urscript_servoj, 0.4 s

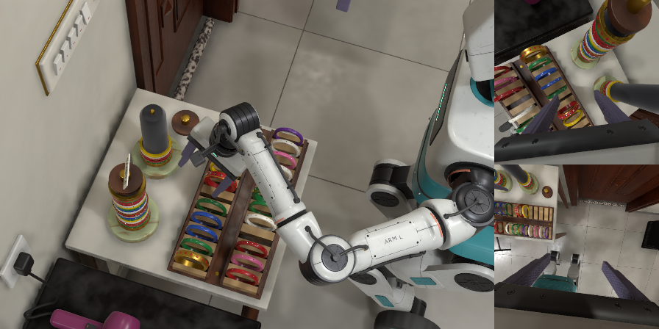R joints 150 13 -116 60 145 -113 45, 408 -109 397, 0 0 -100, 0 -100 0, 128. L joints 96 46 -79 85 80 -96 -71, 583 295 124, 27 6 -96, 91 -33 23, 87. Torso joints 218. Base. Camera 337 941 1531, 10 -45 -89, -94 -33 6
servoj([2.6258, 0.2216, -2.0196, 1.0467, 2.5327, -1.9683, 0.7850]) # right
rq_move(0) # right
servoj([1.6798, 0.7944, -1.3812, 1.4762, 1.4011, -1.6704, -1.2444]) # left
rq_move(82) # left
set_torso([0.218])
set_base([0.000, 0.000, 0.0000])

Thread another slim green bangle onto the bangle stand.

servoj([1.5857, 0.8791, -1.2767, 1.2519, 1.6801, -1.7182, -1.2226]) # left
